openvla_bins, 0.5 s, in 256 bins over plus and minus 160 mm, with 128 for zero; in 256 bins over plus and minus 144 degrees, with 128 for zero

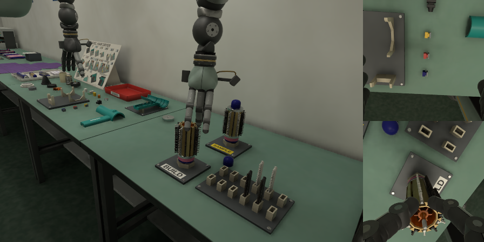R 51 -5 665, -7 96 27, -16 26 -95, 9, tips 0 -14 145, 23 82 143, 0 13 147, -23 82 143. L -498 -237 1111, -4 93 38, 71 29 -64, 126, tips 0 76 145, 23 -74 147, 0 -74 147, -23 -74 147. Base. Camera 404, 4 -93 -38

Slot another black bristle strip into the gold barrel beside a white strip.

158 142 89 129 111 121 29 128 128 128 128 137 121 128 128 128 128 136 122 128 128 128 128 128 128 255 128 128 128 128 128 128 128 128 128 128 128 128 128 128 128
